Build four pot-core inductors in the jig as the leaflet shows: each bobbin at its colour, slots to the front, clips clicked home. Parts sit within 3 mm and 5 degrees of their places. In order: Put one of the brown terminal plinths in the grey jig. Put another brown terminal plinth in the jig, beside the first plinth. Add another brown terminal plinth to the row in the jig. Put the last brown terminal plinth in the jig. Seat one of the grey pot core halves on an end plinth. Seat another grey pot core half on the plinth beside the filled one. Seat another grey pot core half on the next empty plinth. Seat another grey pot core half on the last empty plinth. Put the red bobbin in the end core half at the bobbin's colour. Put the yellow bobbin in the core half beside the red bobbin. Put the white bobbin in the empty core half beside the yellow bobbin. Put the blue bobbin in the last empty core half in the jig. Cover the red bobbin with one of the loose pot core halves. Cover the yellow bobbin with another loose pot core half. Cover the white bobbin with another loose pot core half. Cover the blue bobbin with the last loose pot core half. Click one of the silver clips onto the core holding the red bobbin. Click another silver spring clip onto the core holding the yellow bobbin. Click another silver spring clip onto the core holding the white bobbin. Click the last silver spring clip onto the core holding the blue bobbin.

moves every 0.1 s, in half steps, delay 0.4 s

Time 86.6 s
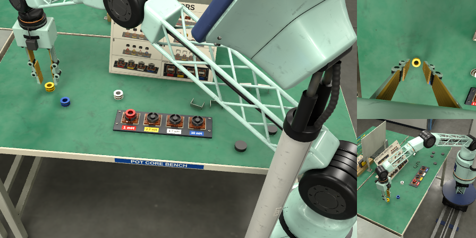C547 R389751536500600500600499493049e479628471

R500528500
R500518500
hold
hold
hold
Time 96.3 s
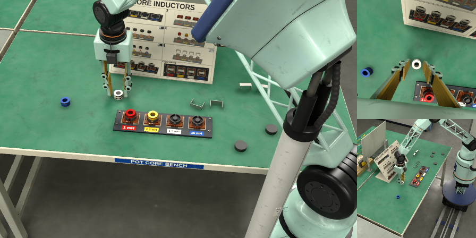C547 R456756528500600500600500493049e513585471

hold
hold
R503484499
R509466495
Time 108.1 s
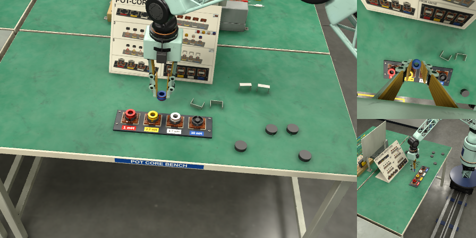C547 R499741511499600500600501492032e581596453

hold
hold
hold
hold
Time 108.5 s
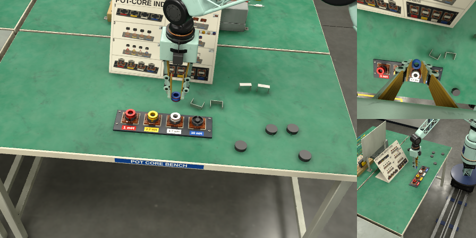C547 R510741511499600501600501492032e593596452

R516500487
R533502470
R552502452
R564504442
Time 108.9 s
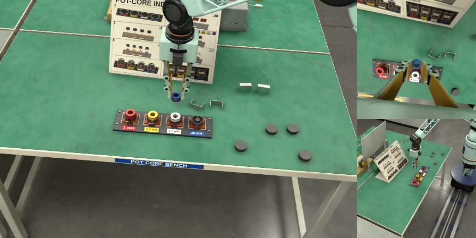C547 R510741510500600501600500492032e593596452

R564506442
R554506450497498497500
R537512465
R524516477
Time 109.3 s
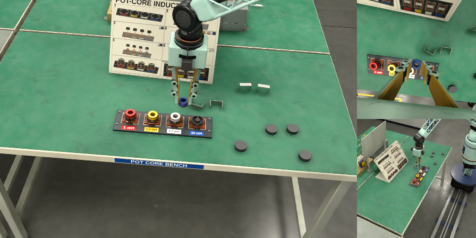C547 R518742503499600501600501492032e597590449

R510516491
R503510497
R500504500
hold
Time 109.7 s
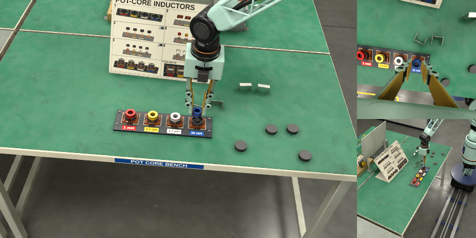C547 R529744494499600501600501492032e603581443

R500502500
hold
hold
hold
R497508501
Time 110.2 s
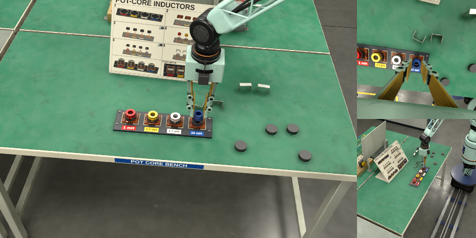C547 R530746493500600500600500492032e602582444

R497516501
R498520499
R500516500
R500512500
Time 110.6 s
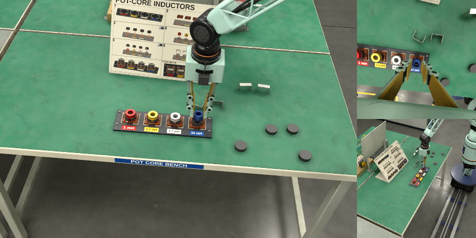C547 R530746493500600500600500492032e602582444

R500512500
hold
hold
hold
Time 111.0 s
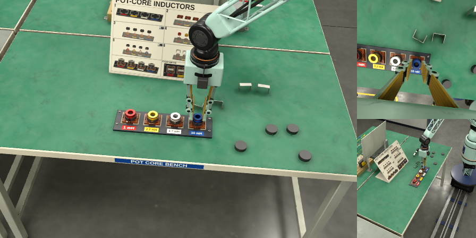C547 R529750493500600500600500492032e600584445

hold
R500500500498500499516
hold
R502500501500500500500
hold
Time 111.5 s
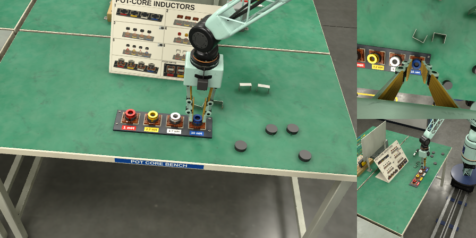C547 R529751493500600500600500492032e600585445

R500500500
hold
hold
hold
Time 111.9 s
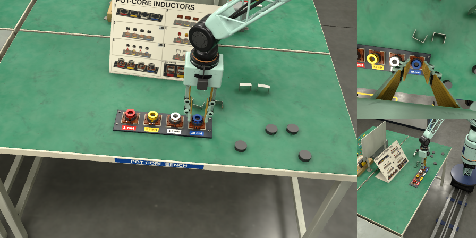C547 R529751493500600500600500492049e600585445

R500486500500500500507
R507472498500502500500
R538468498500504500500
R570474498500508500500
R593482498500510500500
R600486497498510499500
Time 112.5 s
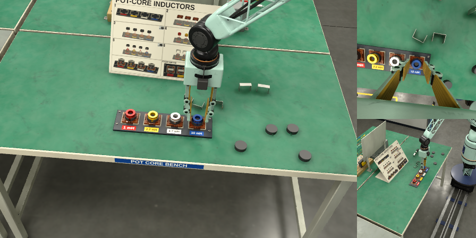C547 R529750493500600500600500492049e600584445

R605492496499510497500
R607494495499512497500
R605496495499512497500
R607498497499510497500
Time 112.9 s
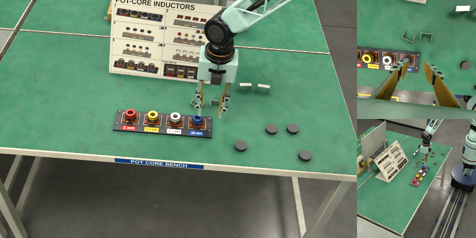C547 R539745493499600501599501488056e609575444

R607500495498510495500
R607502495498512495500
R605506496500512496500
R605508495500510496500
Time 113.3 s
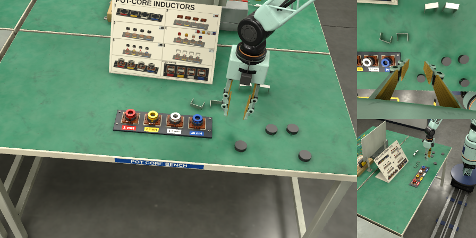C547 R565743491498600501598502479056e622566444

R603510496498510495500
R600512497498510495500
R587518498500510496500
R571522496500508496500
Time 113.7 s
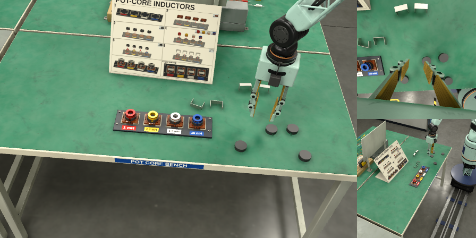C547 R588744490498600500596502471056e634560445

R546526497500506496500
R523528501
R508522501
R502514501
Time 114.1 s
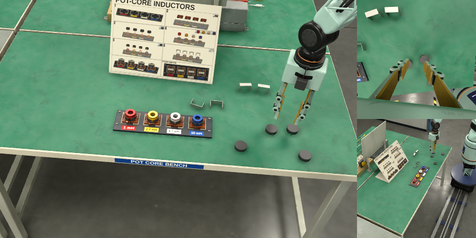C547 R607746490498600500594501465056e644557448

hold
R500502500
hold
hold
